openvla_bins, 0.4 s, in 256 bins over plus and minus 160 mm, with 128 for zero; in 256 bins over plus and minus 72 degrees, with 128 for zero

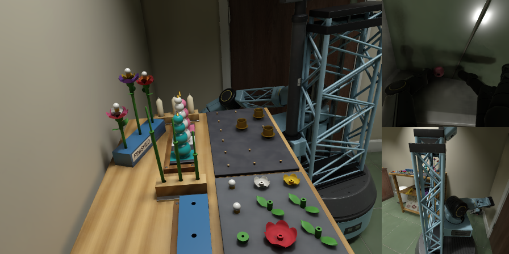R -133 344 2043, -12 91 39, 21 41 -89, 60, tips 0 -43 176, 30 125 157, 0 40 178, -30 121 160. Base. Camera 1252, -10 -88 -46

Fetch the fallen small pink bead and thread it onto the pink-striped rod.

127 126 136 128 128 128 50 128 139 128 128 128 128 128 117 128 128 128 128 128 128 128
